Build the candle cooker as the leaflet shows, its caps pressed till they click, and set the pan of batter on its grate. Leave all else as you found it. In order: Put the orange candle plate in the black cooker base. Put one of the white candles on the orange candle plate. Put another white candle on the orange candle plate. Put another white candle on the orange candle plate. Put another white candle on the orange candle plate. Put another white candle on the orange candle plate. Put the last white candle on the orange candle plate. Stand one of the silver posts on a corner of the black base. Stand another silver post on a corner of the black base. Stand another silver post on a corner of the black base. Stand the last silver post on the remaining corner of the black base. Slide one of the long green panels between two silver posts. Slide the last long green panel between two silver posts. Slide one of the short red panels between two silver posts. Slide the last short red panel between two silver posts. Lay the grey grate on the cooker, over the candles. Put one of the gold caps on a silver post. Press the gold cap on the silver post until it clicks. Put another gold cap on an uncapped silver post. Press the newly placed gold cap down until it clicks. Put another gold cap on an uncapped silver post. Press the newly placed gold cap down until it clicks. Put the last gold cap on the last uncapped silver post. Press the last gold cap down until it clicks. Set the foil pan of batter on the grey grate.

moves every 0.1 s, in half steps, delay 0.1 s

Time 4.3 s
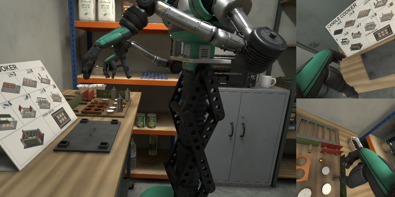C514 R443542535500600501411500546024t515527624i524566625m506566625r490540566l478540560e535522555 L478519385500600500597500524096t515512623i521394624m504394625r487393622l472396602e584498382

B521556565
B518550558
B516543550
B513535541
B510525530
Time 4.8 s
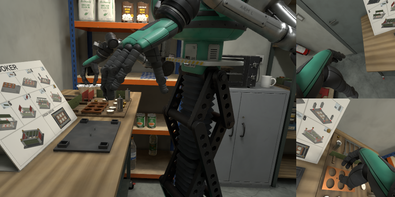C514 R434541480500600501403500525024t515527624i524566625m506566625r490540566l478540560e520522522 L502519342500600501590500544096t515512623i521394624m504394625r487393622l472396602e605498363

B506514518
hold
hold
hold
hold
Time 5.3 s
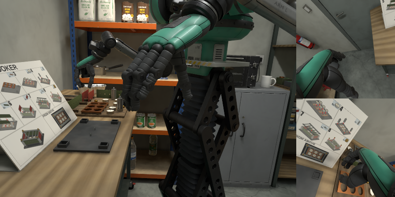C514 R434542471500600501402500521024t515527624i524566625m506566625r490540566l478540560e519522518 L508519335500600500588500548096t515512623i521394624m504394625r487393622l472396602e608498361

hold
hold
hold
hold
hold
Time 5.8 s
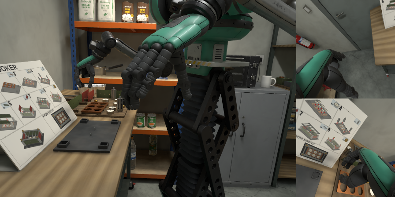C514 R434541470500600501402500521024t515527624i524566625m506566625r490540566l478540560e519522518 L508519334500600500588500548096t515512623i521394624m504394625r487393622l472396602e608498361

R501500526500496500500
R501500551500492500500
R502498575500488500500
R502500593500486500500
R502510603500484500500
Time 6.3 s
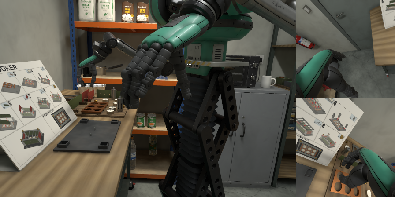C514 R434541483500600501401500515024t515527624i524566625m506566625r490540566l478540560e525519529 L508519335500600500588500548096t515512623i521394624m504394625r487393622l472396602e608498361

R502522603500484500500
R502548589500486500500
R501574571500490500500
R498588546500494500500e528482520
R499590526e515492506
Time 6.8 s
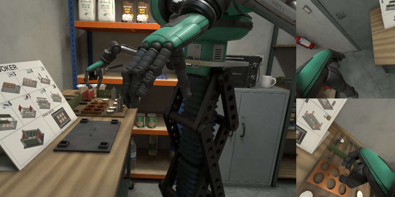C514 R435554506501600500400501502024t515527624i524566625m506566625r490540566l478540560e536512541 L508519335500600500588500548096t515512623i521394624m504394625r487393622l472396602e608498361

R500576512
R499558506
R500530500
hold
hold
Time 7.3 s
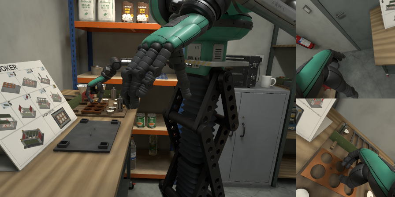C514 R435569509501600500400501502024t515527624i524566625m506566625r490540566l478540560e537512540 L508519335500600500588500548096t515512623i521394624m504394625r487393622l472396602e608498361

R500498500500498500500
hold
hold
R503512496502500500500
R505524493504500501500
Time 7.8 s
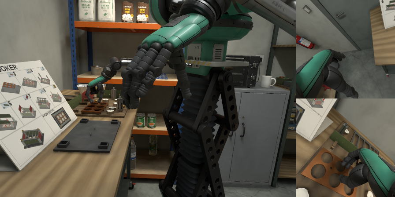C514 R435569509501600500400501501024t515527624i524566625m506566625r490540566l478540560e537512540 L508519335500600500588500548096t515512623i521394624m504394625r487393622l472396602e608498361

R505530493
R502530498
R500518500
hold
hold
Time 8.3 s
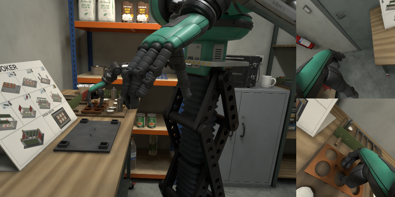C514 R436576508500600502400500501024t515527624i524566625m506566625r490540566l478540560e537513538 L508519335500600500588500548096t515512623i521394624m504394625r487393622l472396602e608498361

Rt500503500i500498500m500497500
R500500500t500505500i500496500m500495500
Rt500505500i500495500m500495500
Rt500505500i500495500m500495500
Rt500504500i500495500m500495500
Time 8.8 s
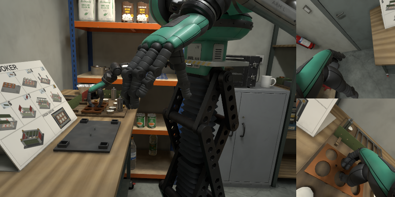C514 R436576508500600502400500501013t515532624i524561625m506560626r490540566l478540560e537513538 L508519335500600500588500548096t515512623i521394624m504394625r487393622l472396602e608498361

Rt500504500i500495500m500495500
Rt500504500i500495500m500495500
Rt500505500i500495500m500494500
Rt499500500i500495500m500500499
Rt500505498i500498499m500498498l501500499
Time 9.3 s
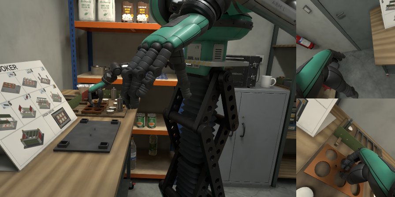C514 R436576508500600502400500501005t515535625i524555626m506555626r490540566l478540560e537513538 L508519335500600500588500548096t515512623i521394624m504394625r487393622l472396602e608498361

Rt501510496i499497498m500496497r500500498l501500498
Rt502516494i498496497m500493497r500500497l501500497
Rt501514495i498495497
Rt501513496i499494498r500500497l500500497
Rr500500497
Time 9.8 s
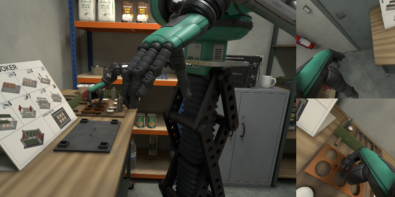C514 R436576508500600502400500501004t515537624i523556625m507555625r490540563l479540557e537513538 L508519335500600500588500548096t515512623i521394624m504394625r487393622l472396602e608498361

Rr500500497l500500498
Rr500500497l500501498
R500496500
R500476498r500501497l500501498
R501456492
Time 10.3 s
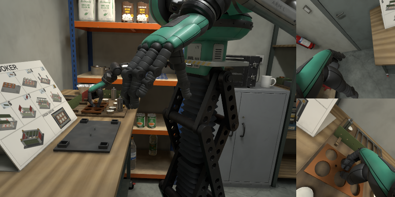C514 R436574507500600502400500501004t515537624i524555625m507555625r490540559l479541553e538513538 L508519335500600500588500548096t515512623i521394624m504394625r487393622l472396602e608498361

R507452465l500501498
R515460433500498500500r499501499
R520472410
R520484398e488520468
R520492396r500501499l500500499e477518475
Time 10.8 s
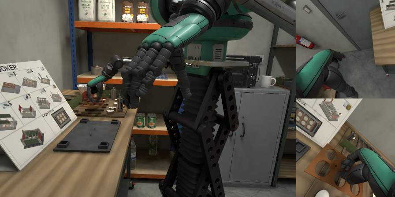C514 R439565489500600502400500500004t515537624i524555625m507555625r490542557l478542551e537516532 L508519335500600500588500548096t515512623i521394624m504394625r487393622l472396602e608498361

R520494396e469516478
R522496398e467516471
R522498398498498500500e462514469
R522500396e461516463
R522500396500498500500e457514458
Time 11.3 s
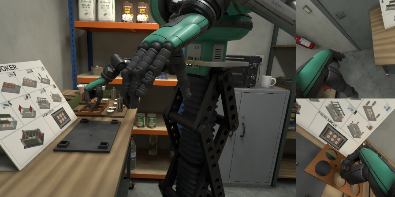C514 R445565461500600502400500499004t515537624i524555625m507555625r490542556l478542551e528521523 L508519335500600500588500548096t515512623i521394624m504394625r487393622l472396602e608498361

R522504396e454512454
R522504396e443508456
R521510402e437504459
R517516414498498500500e443502460
R512524441e457500472
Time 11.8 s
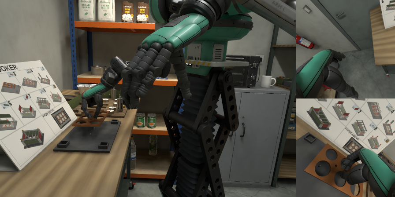C514 R451568435499600502400499498004t515537624i524555625m507555625r490542556l478542551e514523511 L508519335500600500588500548096t515512623i521394624m504394625r487393622l472396602e608498361

R506530469e478500485
R503520490
R502506498
hold
hold
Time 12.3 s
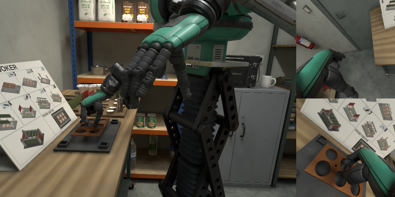C514 R452572431500600501400500498004t515537624i524555625m507555625r490542556l478542551e511523509 L508519335500600500588500548096t515512623i521394624m504394625r487393622l472396602e608498361

hold
R500502500502500502500
R502508500503498504500t502513496r500501500
R502510498503498504500
R502510500
R500510500
